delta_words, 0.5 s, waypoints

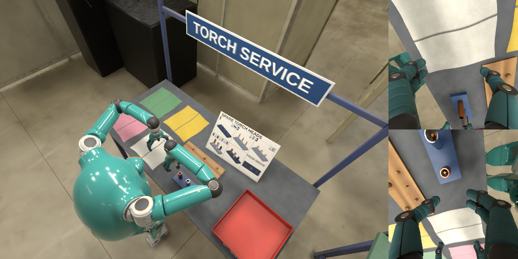R -126 1176 565, -2 100 1, -85 -1 -52, 49, tips 0 -34 145, 12 32 146, -12 32 146. L -235 1191 723, 0 100 -2, 89 1 46, 104, tips 0 61 146, 12 -60 147, -12 -60 147. Base. Camera 2166, 0 82 58, 100 0 0

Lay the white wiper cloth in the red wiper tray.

R left 52 away 36 cw 17 tipright 1 open 1t500500500i500500500m500500500 L right 4 down 16 away 25 cw 16 close 32t500487500i500521500m500521500 B500500500
